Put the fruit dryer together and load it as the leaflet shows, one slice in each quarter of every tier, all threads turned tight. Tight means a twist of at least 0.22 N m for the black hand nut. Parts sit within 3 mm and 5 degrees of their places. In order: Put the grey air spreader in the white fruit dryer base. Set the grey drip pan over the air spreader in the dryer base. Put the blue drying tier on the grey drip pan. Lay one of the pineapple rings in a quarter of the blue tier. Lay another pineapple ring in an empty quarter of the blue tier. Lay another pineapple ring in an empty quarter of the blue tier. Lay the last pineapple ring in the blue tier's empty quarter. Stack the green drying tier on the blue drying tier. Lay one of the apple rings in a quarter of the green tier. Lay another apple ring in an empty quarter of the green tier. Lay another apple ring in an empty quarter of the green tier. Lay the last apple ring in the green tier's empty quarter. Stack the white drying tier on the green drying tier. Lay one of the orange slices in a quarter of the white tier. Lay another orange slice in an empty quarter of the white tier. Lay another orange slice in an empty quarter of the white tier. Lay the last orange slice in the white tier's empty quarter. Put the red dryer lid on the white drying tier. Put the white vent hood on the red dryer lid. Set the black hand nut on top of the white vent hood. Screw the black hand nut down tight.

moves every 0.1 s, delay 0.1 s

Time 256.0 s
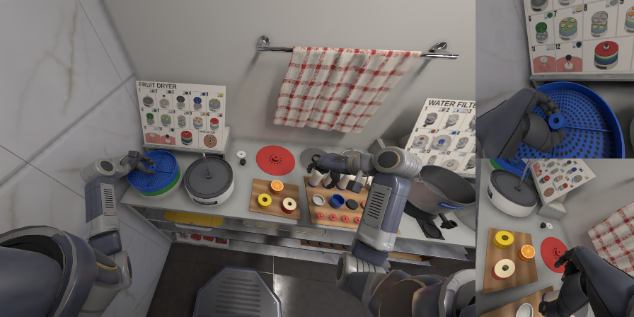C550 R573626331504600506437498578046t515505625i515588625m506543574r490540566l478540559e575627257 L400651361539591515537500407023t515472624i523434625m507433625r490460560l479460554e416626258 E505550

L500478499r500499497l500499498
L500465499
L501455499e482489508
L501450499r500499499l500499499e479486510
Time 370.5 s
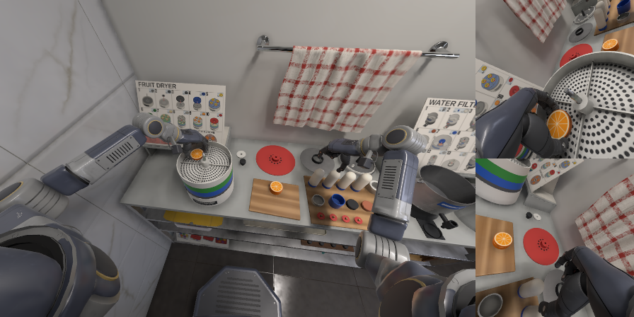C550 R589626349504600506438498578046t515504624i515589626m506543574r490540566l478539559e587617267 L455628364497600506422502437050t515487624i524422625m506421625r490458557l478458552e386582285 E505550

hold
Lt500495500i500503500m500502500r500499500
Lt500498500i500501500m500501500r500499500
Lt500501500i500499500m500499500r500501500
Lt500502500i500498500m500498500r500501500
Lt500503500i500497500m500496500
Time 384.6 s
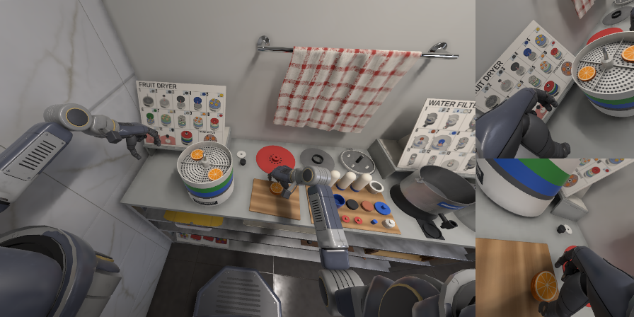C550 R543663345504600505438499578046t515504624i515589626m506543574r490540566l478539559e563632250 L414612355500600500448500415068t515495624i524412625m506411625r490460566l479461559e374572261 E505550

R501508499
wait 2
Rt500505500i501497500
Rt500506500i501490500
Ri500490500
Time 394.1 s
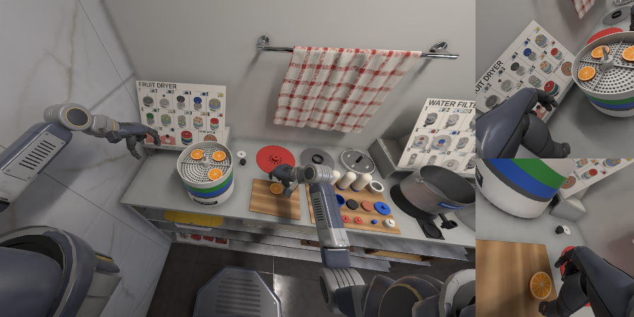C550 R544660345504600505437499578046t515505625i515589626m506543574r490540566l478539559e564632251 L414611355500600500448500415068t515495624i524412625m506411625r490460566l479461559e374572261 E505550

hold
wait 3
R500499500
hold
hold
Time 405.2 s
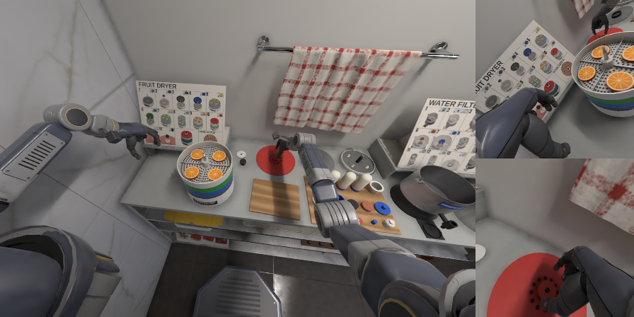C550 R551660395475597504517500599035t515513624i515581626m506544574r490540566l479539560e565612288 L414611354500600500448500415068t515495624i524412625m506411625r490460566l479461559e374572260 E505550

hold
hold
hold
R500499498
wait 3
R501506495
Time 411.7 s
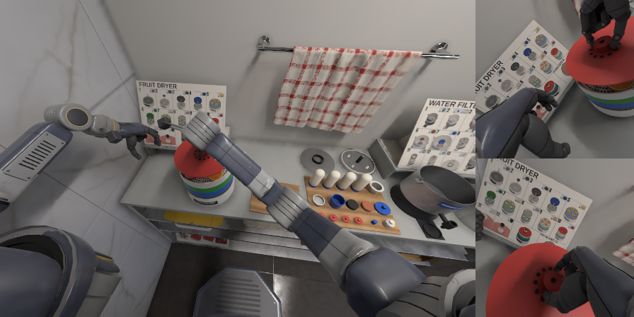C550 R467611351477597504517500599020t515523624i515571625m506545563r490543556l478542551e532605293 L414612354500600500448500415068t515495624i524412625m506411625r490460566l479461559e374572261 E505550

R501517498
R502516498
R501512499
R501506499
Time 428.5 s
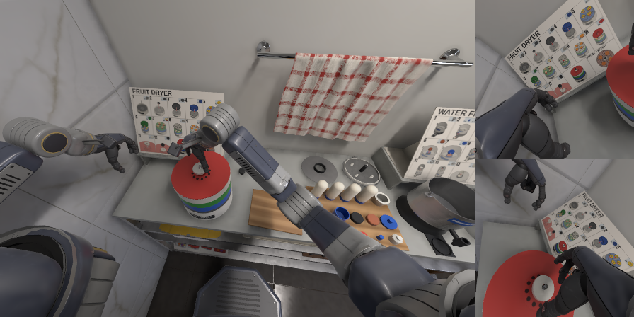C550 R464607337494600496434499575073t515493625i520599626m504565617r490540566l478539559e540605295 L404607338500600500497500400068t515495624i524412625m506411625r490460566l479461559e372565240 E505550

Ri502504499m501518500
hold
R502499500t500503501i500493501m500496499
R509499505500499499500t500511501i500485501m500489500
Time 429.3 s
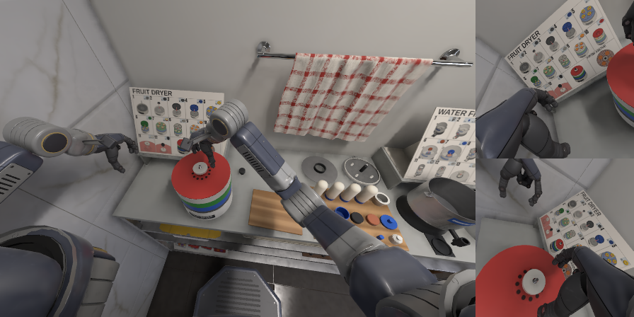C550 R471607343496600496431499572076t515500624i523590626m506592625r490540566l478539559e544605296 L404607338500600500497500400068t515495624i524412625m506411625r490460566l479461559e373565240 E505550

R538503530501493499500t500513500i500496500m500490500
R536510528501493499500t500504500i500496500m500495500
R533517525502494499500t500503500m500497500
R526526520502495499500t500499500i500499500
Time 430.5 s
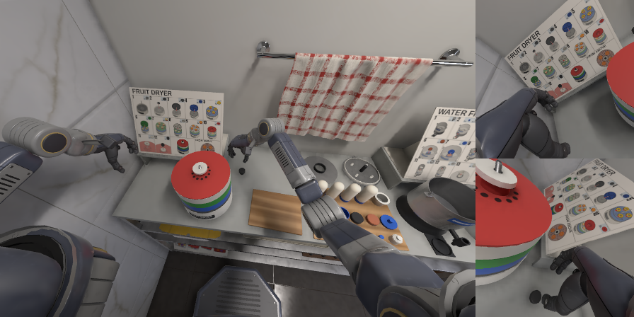C550 R500640367499600499417500556046t515516625i523577626m506577625r490540566l479539560e557612289 L404607338500600500497500400068t515495624i524412625m506411625r490460566l479461559e372565240 E505550

R509536506
R507529504500498500500
R505520503
R503509501
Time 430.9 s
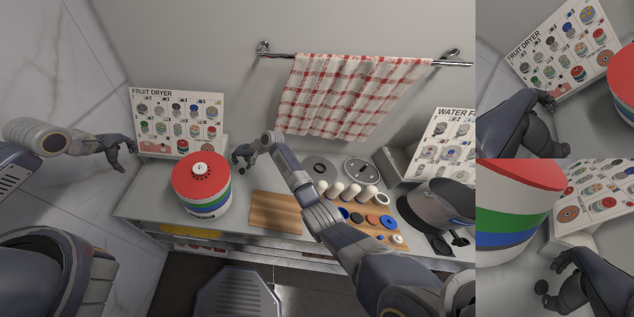C550 R504656370499600499415500553046t515516624i523577626m506577625r490540566l479539560e557614288 L404607338500600500497500400068t515495624i524412625m506411625r490460566l479461559e372565240 E505550

R501502499501500500500
hold
hold
R501506499
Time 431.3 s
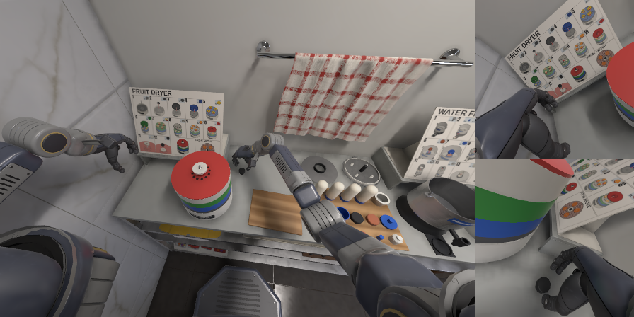C550 R504659370499600500415499552046t515516624i523577626m506577625r490540566l479539560e557614288 L404607338500600500497500400068t515495624i524412625m506411625r490460566l479461559e372565240 E505550

R501513500
R501514499
R501513499
R501512499
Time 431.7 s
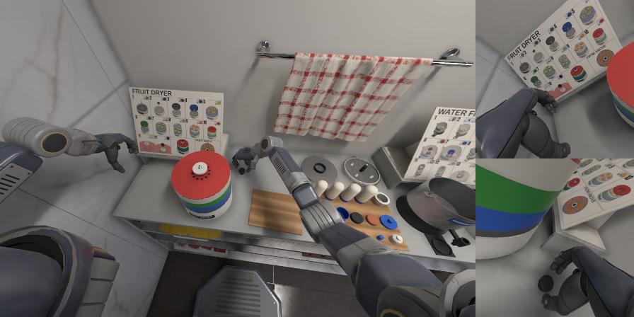C550 R504663371499600500415500552046t515516625i523577626m506577625r490540566l479539560e556614287 L404607338500600500497500400068t515495624i524412625m506411625r490460566l479461559e372565240 E505550

R501510499
hold
R500501499
hold
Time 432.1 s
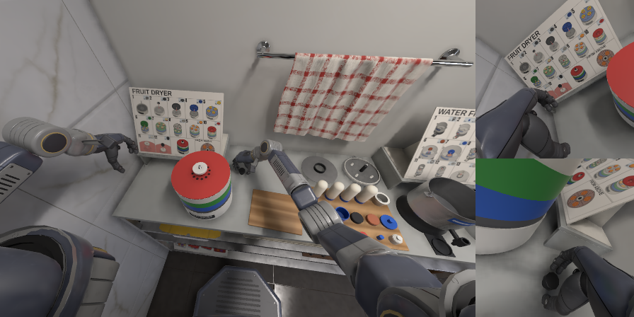C550 R504668371499600500415499552046t515516624i523577626m506577625r490540566l479539560e555614287 L404607338500600500497500400068t515495624i524412625m506411625r490460566l479461559e372565240 E505550

Rt500508500i500491500m500491500
Rt500512500i500488500m500488500
Rt500512500i500489500m500488500
Rt500504499i500497499m500498499l500500499
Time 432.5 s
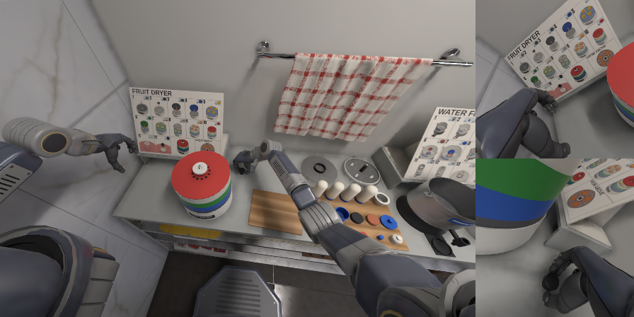C550 R504668371499600500415499552032t515522625i523570626m506570626r490540566l479539560e555614287 L404607338500600500497500400068t515495624i524412625m506411625r490460566l479461559e372565240 E505550

Rt501508497i500497498m500498498r500500497l500500498
Rt501514496i499494498m500496497l501500497
Rm500495498r500500497
Ri499493498m500494498r500500497l501500497
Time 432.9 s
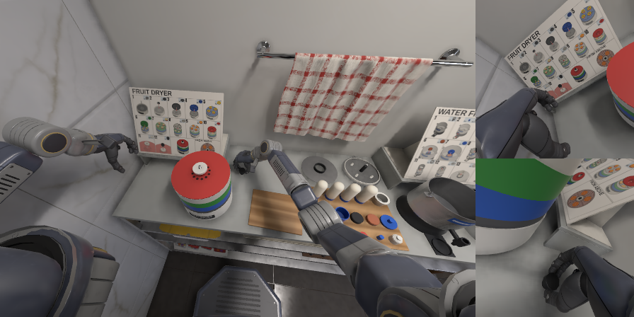C550 R504668371499600500415499552027t515526624i524568625m506568625r491540564l479539558e555614287 L404607338500600500497500400068t515495624i524412625m506411625r490460566l479461559e372565240 E505550

Ri499492498
Rr499500497l500500498
Rr499500497l500500498
R501493498
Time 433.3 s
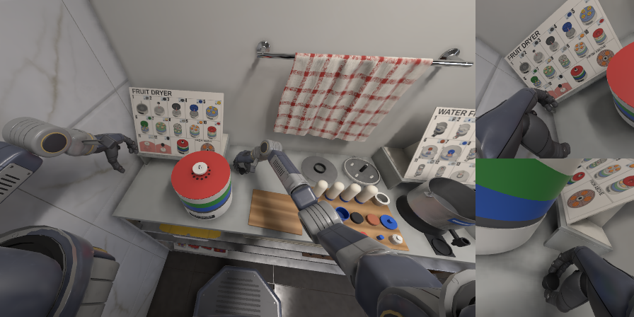C550 R504668371499600500415499552026t515526624i524567625m506567625r490540560l479539555e555614287 L404607338500600500497500400068t515495624i524412625m506411625r490460566l479461559e372565240 E505550

R501482498r500501497l500501498e506497503
R501469499
R501456500
R501449499t502513497r500501499l500501499
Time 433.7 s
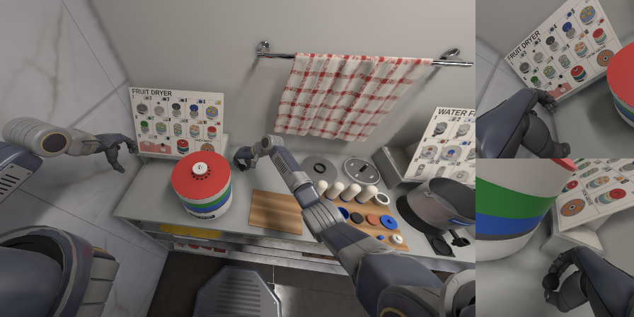C550 R504658371499600500415499552026t515526624i524567625m506567625r490541557l479540552e557614288 L404607338500600500497500400068t515495624i524412625m506411625r490460566l479461559e372565240 E505550

R501447499
R500447499
R500447498r500501499l500501499
R499446497500498500500
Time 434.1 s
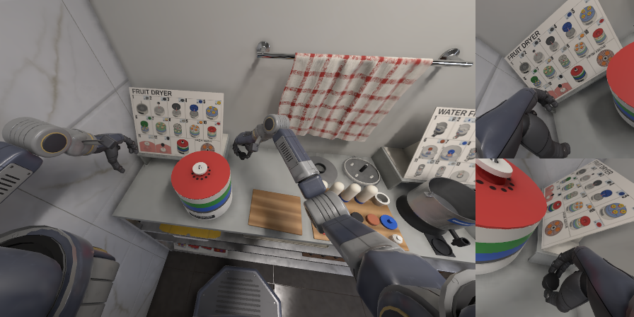C550 R504635371499600501415499552026t515526624i524567625m506567625r490541557l478541552e559609292 L404607338500600500497500400068t515495624i524412625m506411625r490460566l479461559e372565240 E505550

R497446495500495500500
R492449491499492500500
R488452488499488500500
R484461485500484500500
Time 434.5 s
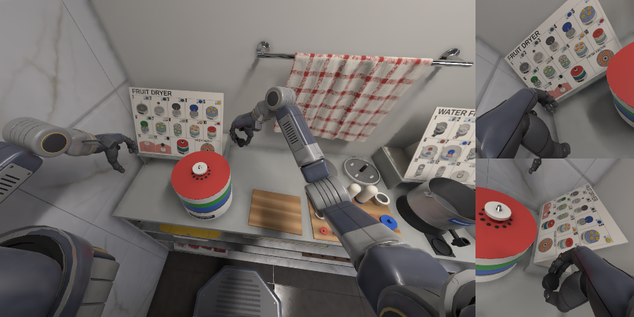C550 R501612368500600500410499544026t515526624i524567625m506567625r490542556l478542551e558600299 L404607338500600500497500400068t515495624i524412625m506411625r490460566l479461559e372565240 E505550

R483473483500482500500
R482484482500482500500
R482491483500482500500
R482496483500482500500
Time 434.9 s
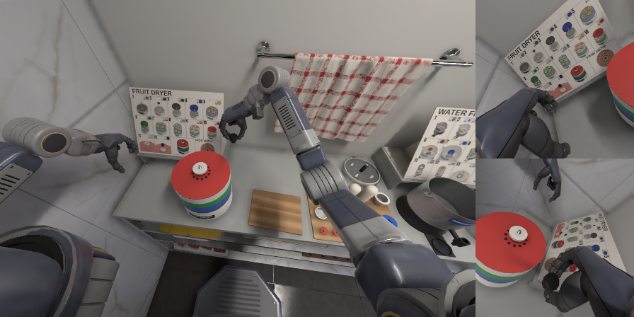C550 R493601361500600500402500519026t515526624i524567625m506567625r490542556l478542551e554592304 L404607338500600500497500400068t515495624i524412625m506411625r490460566l479461559e372565240 E505550

R482499482500482500500
R482500482499481500500
R483499482499481500500e490489504
R482499482500482501500e489491503
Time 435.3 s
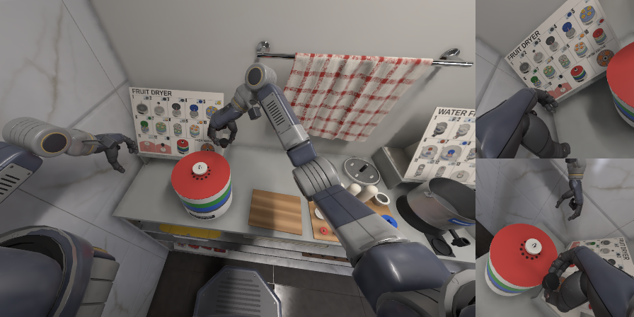C550 R485601354500600500401500490026t515526624i524567625m506567625r490542556l478542551e548589306 L404607338500600500497500400068t515495624i524412625m506411625r490460566l479461559e372565240 E505550

R482499482500482501500
R482499482500482500500
R482500482500482500500
R482499482500482500500
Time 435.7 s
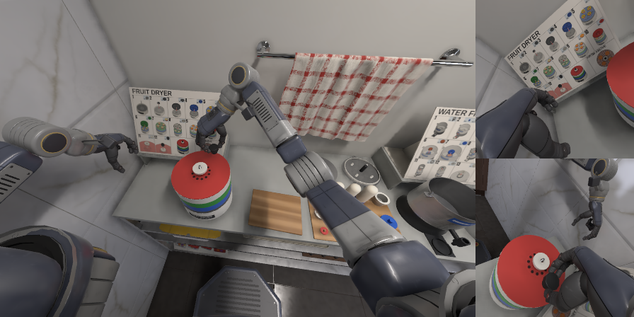C550 R476601347500600500407500463026t515526624i524567625m506567625r490542556l478542551e542585307 L404607338500600500497500400068t515495624i524412625m506411625r490460566l479461559e372565240 E505550

R482499482500482500500
R483499482500482500500
R484499484500483501500
R487502487500487501500
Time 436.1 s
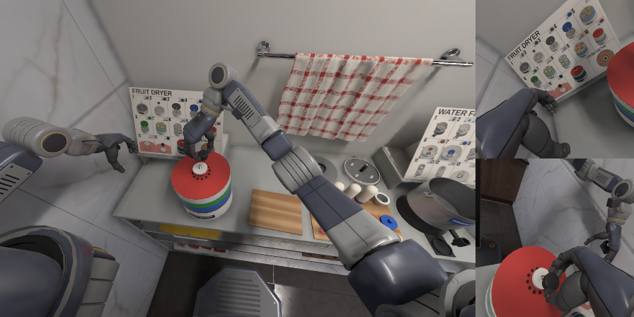C550 R468601339500600500421500439026t515526624i524567625m506567625r490542556l478542551e534580306 L404607338500600500497500400068t515495624i524412625m506411625r490460566l479461559e372565240 E505550

R492508491500492500500
R497509495500496500500
R500504497500498500500
hold
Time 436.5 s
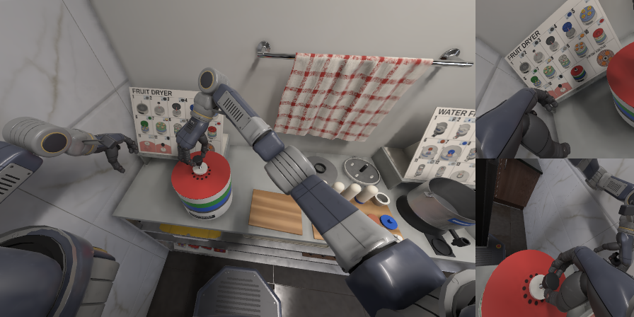C550 R465604337500600500428499430026t515526624i524567625m506567625r490542556l478542551e529579306 L404607338500600500497500400068t515495624i524412625m506411625r490460566l479461559e373565240 E505550

hold
hold
R502505499
R502510500
R502511499
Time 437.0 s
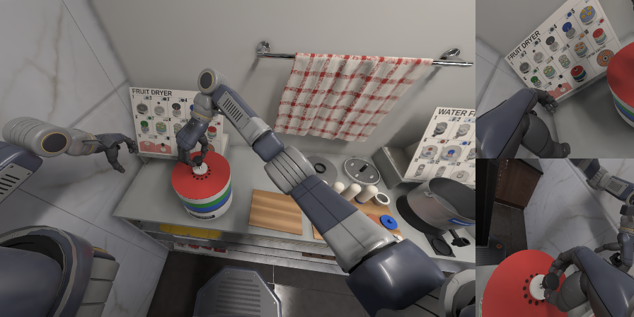C550 R465605337500600500429500430026t515526624i524567625m506567625r490542556l478542551e529579305 L404607338500600500497500400068t515495624i524412625m506411625r490460566l479461559e373565240 E505550

R501509499
R501505499
hold
Rt500513497m500495499r499501500
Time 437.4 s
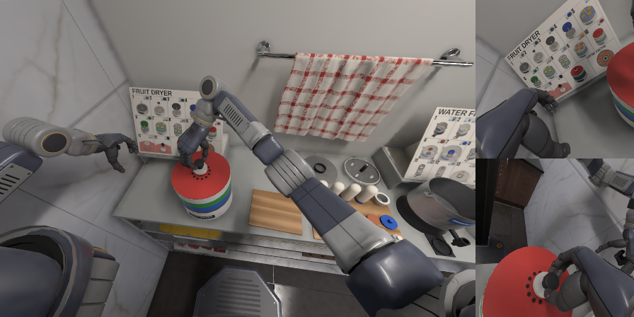C550 R465609337500600499429499430026t515526624i524567625m506567625r490542556l478542551e529581305 L404607338500600500497500400068t515495624i524412625m506411625r490460566l479461559e372565240 E505550

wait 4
R502500499
hold
hold
R502501499500520500500t501511497
R502501499501540500500
R502500499501548500500t501510498i499493499m500495499
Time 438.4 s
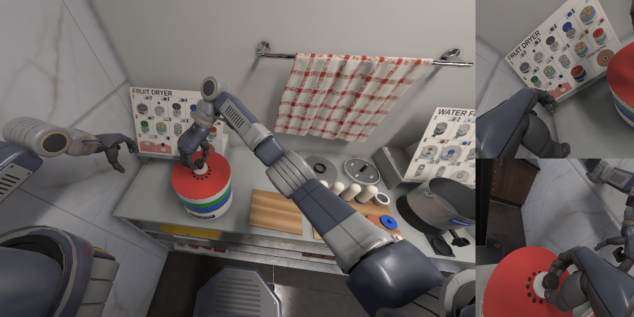C550 R465609337500600500421500439026t515526624i524567625m506568625r489543556l478542551e532585305 L405607338500600500497500400068t515495624i524412625m506411625r490460566l479461559e373565240 E505550

R502500499500550500500
R501501499500550500500e517528486
R501501499500550500500
R501501499500550500500
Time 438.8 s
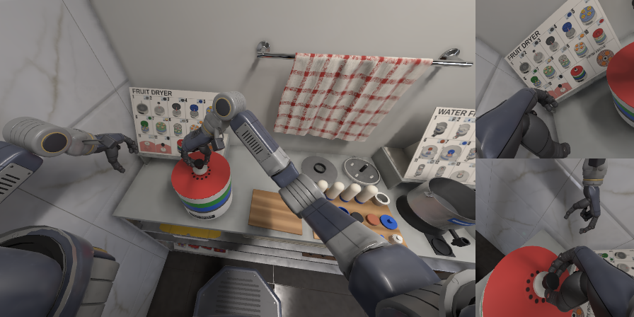C550 R465609337500600500400500508026t514526624i524567626m507568625r489543556l478542551e542600299 L404607338500600500497500400068t515495624i524412625m506411625r490460566l479461559e372565240 E505550

R501501499500550500500
R501501499500550500500
R501500499500551500500
R501500499501551499500
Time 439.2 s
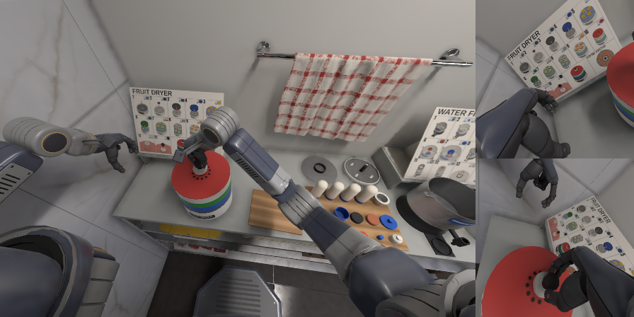C550 R465609337499600500433500574026t514526624i524567626m507567625r489543556l478542551e540606295 L404607338500600500497500400068t515495624i524412625m506411625r490460566l479461559e372565240 E505550

R501500499501550499500
R501500500500550499500
R501500500500548499500t502509498i499496499m500497499
R502500499501531499500t501504500i500499500m500499500
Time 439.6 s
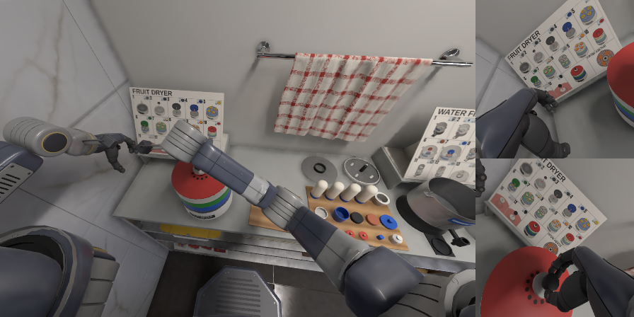C550 R465609337500600500503500600026t514525624i524566625m507567625r489543556l478542551e527602293 L404607338500600500497500400068t515495624i524412625m506411625r490460566l479461559e373565240 E505550

R502499499501511500500t501500500i500501500m500501500
Rt500499500i500502500m500502500
Rt500498500i500504500m500504500
Rt500497500i500505500m500505500
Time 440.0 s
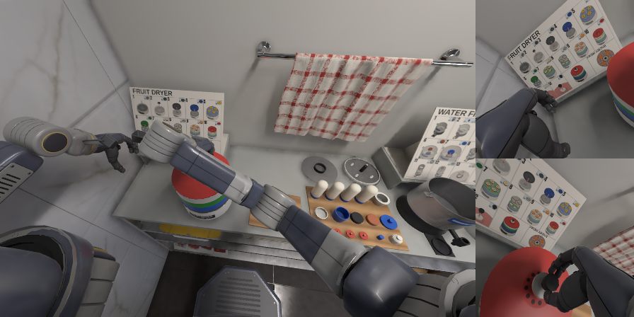C550 R465609337500600501530499595030t514523625i524568626m507568625r489543556l478542551e521599292 L405607338500600500497500400068t515495624i524412625m506411625r490460566l479461559e373565240 E505550

Rt500496500i500505500m500505500r500499504l500500502
R500499498500500500500l501498505
Rt501499500r501497504l501497505
Rr500499505l501498505
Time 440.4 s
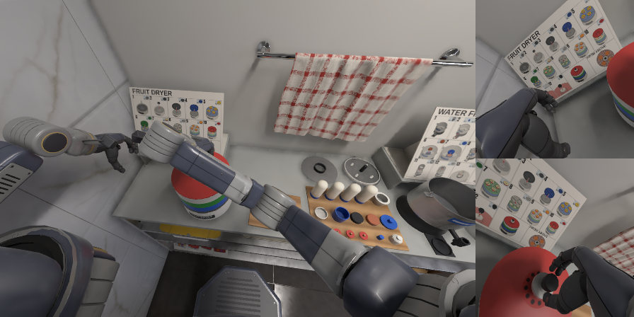C550 R465609337500600500530500595040t514519625i524573626m507574625r490542560l478541554e521599292 L404607338500600500497500400068t515495624i524412625m506411625r490460566l479461559e373565240 E505550

R501500499500498500500r500499505l500500503
R501500499500481500500r500500504l500500502e515505505
R501500499500461500500l500500502
R502499499500452500500r500500501
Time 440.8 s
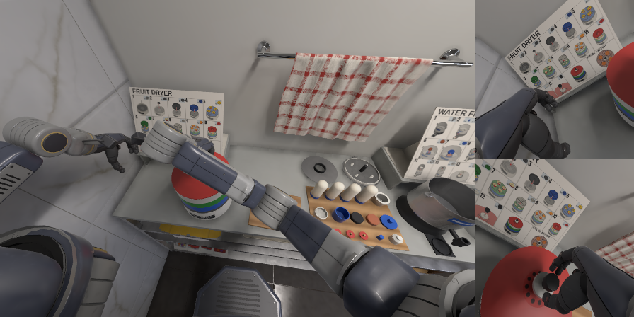C550 R465609337500600500519500598039t515519625i524574626m507574625r490540565l478540558e524600293 L405607338500600500497500400068t515495624i524412625m506411625r490460566l479461559e373565240 E505550

R502499499500450500500r500500501
R501499499500450501500
R501499499500450501500
R501499499500450501500
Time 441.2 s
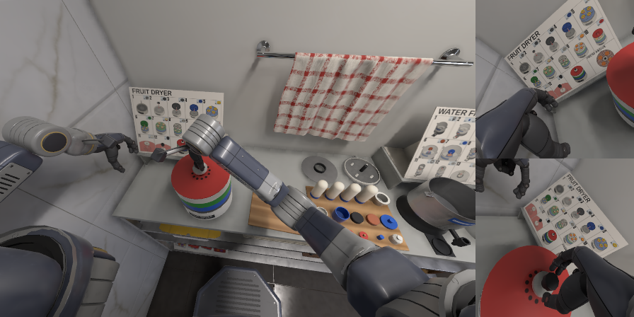C550 R465609337501600500447500585039t515519625i524574626m507574625r490540566l478539559e537605294 L404606338500600500497500400068t515495624i524412625m506411625r490460566l479461559e372565240 E505550

R501500499500451501500
R501499499499451501500
R501499499499450500500
R501499500500450501500
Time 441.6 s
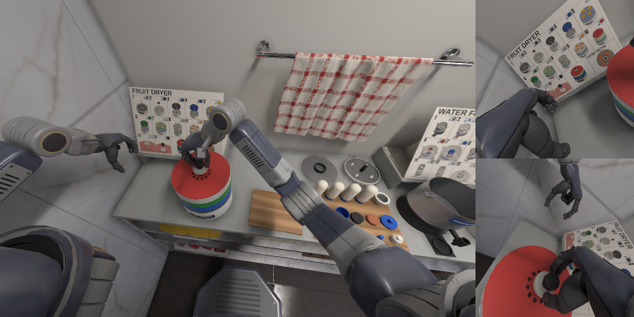C550 R465609337500600500403500526039t515519625i524574626m507574625r490540566l478539559e542602297 L404606338500600500497500400068t515495624i524412625m506411625r490460566l479461559e372565240 E505550

R501499499500450501500
R501499499500451501500
R501498499500454501500
R501498498500469501500
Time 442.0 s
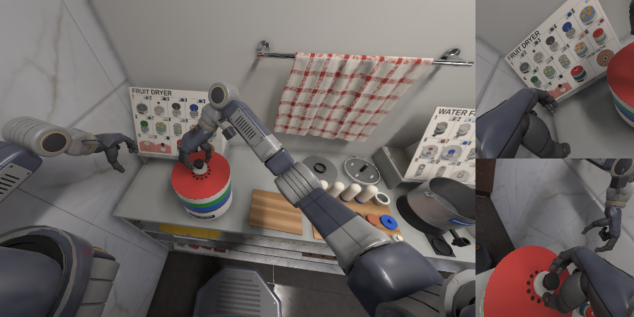C550 R465609337500600500412500452039t515519625i524574626m507574625r490540566l478539559e535589304 L404607338500600500497500400068t515495624i524412625m506411625r490460566l479461559e372565240 E505550

R501499498500488500500
hold
Rt500503500i500497500m500497500
Rt500506500i500494500m500495500
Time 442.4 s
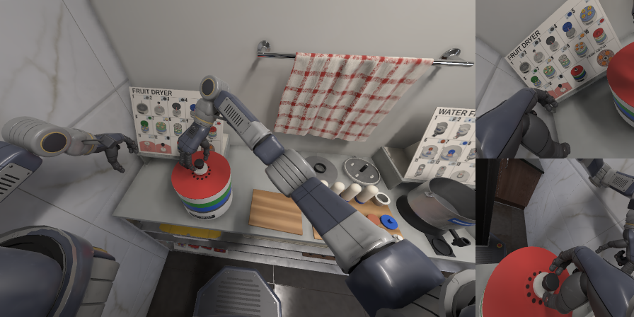C550 R465608337500600499429499430039t515519625i524574626m507574625r490540566l478539559e530581305 L404607338500600500497500400068t515495624i524412625m506411625r490460566l479461559e373565240 E505550

R501499499m500495500
Rt500505500i500494500m500495500
Rt500501500i499498500m500499500
Rt500505499i499497499m499498499r500500499l501500499
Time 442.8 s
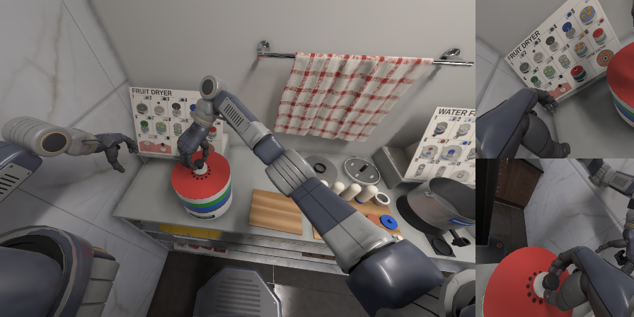C550 R465608337500600499429499430029t515525625i524568626m507569626r490540566l478539559e530581305 L404607338500600500497500400068t515495624i524412625m506411625r490460566l479461559e373565240 E505550

Rt501510497i499496498m499496498r500500497l501500497
Rt501511497i499494498m500495498
R501499499500501500500t501511497i499493498m500494498r500500497
R501499499500516500500r500500497l501500498
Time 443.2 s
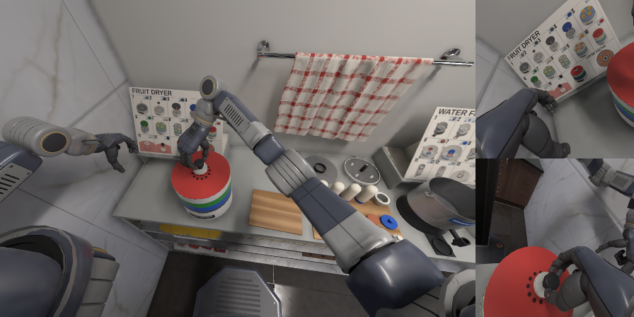C550 R465608337500600499428499430027t515527624i524568625m506569625r490540563l479539557e530581305 L404607338500600500497500400068t515495624i524412625m506411625r490460566l479461559e372565240 E505550

R501499499501535500500i499493499l501500498
R502499499501546500500r500500497l500500498e529536491
R501499499500549500500r500500497l500500498
R501499499500550500500
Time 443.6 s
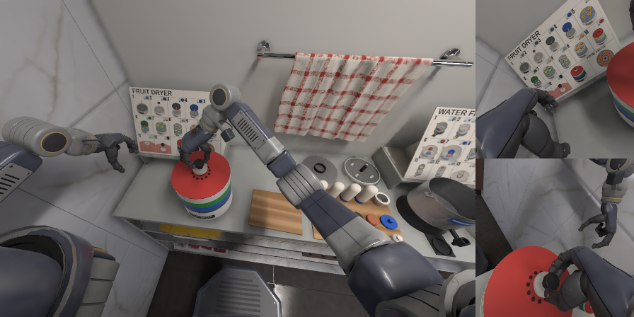C550 R465609337500600500403500476026t515527624i524568626m506569625r490540560l479540554e538592303 L404607338500600500497500400068t515495624i524412625m506411625r490460566l479461559e372565240 E505550

R501499499500550500500t500510498r500501497l500501498
R501499499500550500500
R501499500500550500500
R501499500501549500500r499501499l500501499
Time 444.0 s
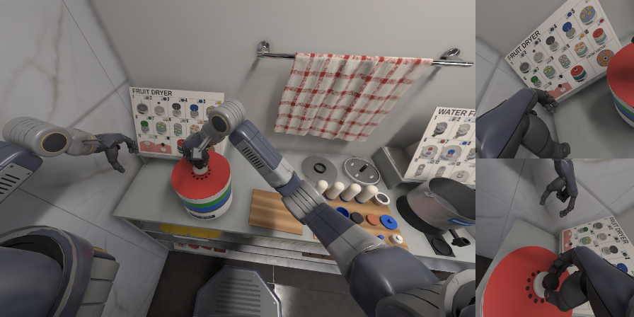C550 R465609337500600500413500550026t515526624i524567626m506568625r490541557l479540552e543603297 L404607338500600500497500400068t515495624i524412625m506411625r490460566l479461559e372565240 E505550

R502499500501549500500
R502499500500550500500
R501499500500551500500t501511497r500502499l500501499
R502499500500550499500
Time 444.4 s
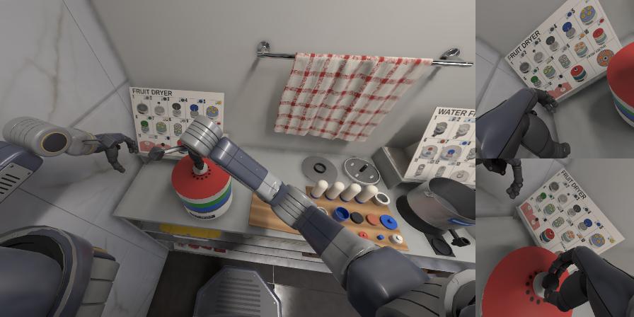C550 R465609337500600500471500596026t515526624i524567626m506568625r490541557l478541551e536604294 L404607338500600500497500400068t515495624i524412625m506411625r490460566l479461559e373565240 E505550

R502499500500549499500t501511498i499495499m500496499
R502499500501535500500t500505499i500498499m500498499r500499500
R502499499501515500500t499500500i500501500m500501500l500499501
Rt500499500i500502500m500502500
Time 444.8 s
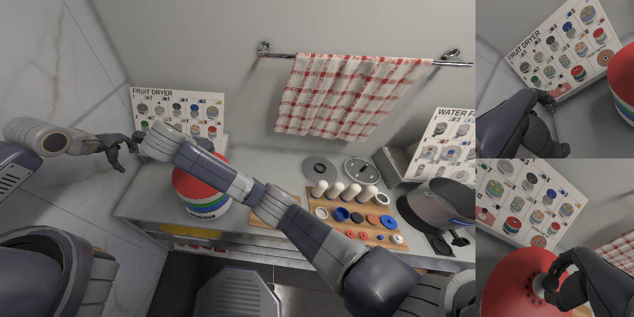C550 R465609337500600500530500595027t514525624i524567625m506567625r490542556l478542551e522599293 L405607338500600500497500400068t515495624i524412625m506411625r490460566l479461559e373565240 E505550

Rt500498500i500504500m500504500
Rt500497500i500504500m500505500
Rt500496500i500505500r500499503l501499502
Rr500499504l501498503
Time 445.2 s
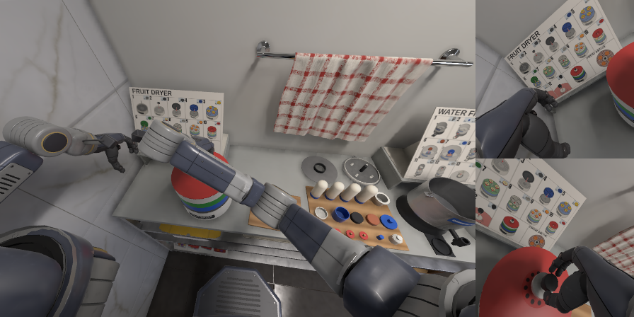C550 R465609337500600500531500595035t514522625i524571625m506572625r490542556l478541552e521599293 L404607338500600500497500400068t515495624i524412625m506411625r490460566l479461559e372565240 E505550

Rt501499500r500499507l501499505
Rl501499504
R501499499500499500500r500500504l500500504
R501499499500485500500r500500502l501499502e513503504
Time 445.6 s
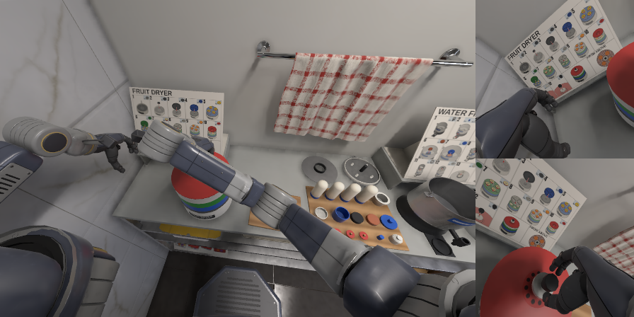C550 R465609337500600500530500595039t515520625i524574625m506573625r490540563l479539557e521599293 L404607338500600500497500400068t515495624i524412625m506411625r490460566l479461559e373565240 E505550

R501500499500465500500r500500502l500500502
R502500499500453500500r500500502
R502499498500450500500
R501499498500450501500
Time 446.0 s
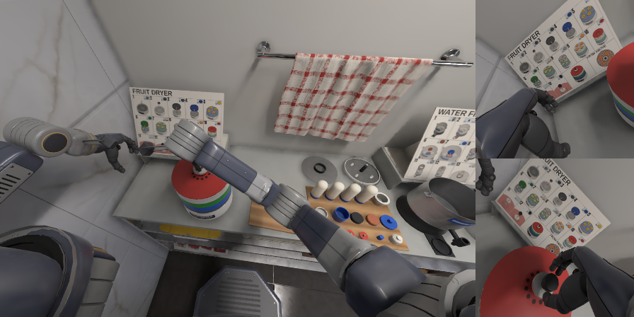C550 R465609337501600500477500597039t515520625i524574625m506573625r490540566l478539559e531603294 L404607338500600500497500400068t515495624i524412625m506411625r490460566l479461559e372565240 E505550

R500499499500450501500
R501499499500450501500
R501499499500450501500
R501499500500451501500
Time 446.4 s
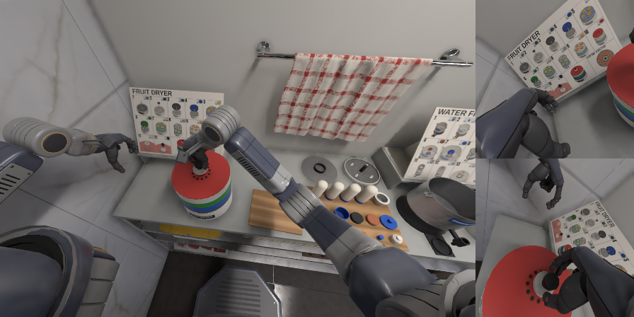C550 R465609337501600500416500555039t515520625i524574625m506573625r490540566l478539559e541605295 L404607338500600500497500400068t515495624i524412625m506411625r490460566l479461559e372565240 E505550

R501499500499451501500
R501499499499450501500
R500499498500450501500
R501498499500451501500
